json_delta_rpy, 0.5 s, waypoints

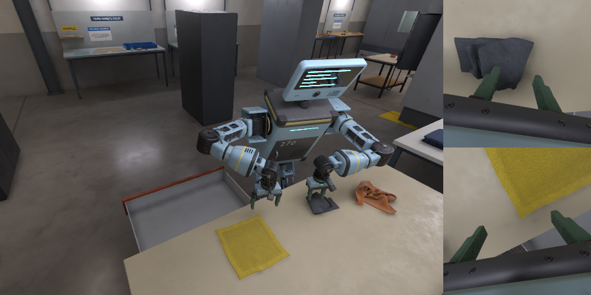R 408 -303 934, 0 0 -100, -6 -100 0, 110. L 385 -5 900, 1 6 -100, -13 -99 -6, 56. Base. Camera 1110 -700 1756, -81 21 -54, 23 97 2

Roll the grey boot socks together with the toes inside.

{"right": {"position": {"x": -0.2, "y": 0.0, "z": -0.2}, "rotation": {"roll": -0.1, "pitch": 0.1, "yaw": 0.0}}, "left": {"position": {"x": -4.9, "y": 4.5, "z": -56.8}, "rotation": {"roll": 0.4, "pitch": 0.1, "yaw": -1.0}}, "base": {"forward": -0.2, "left": -0.2, "turn_left": 0.0}}
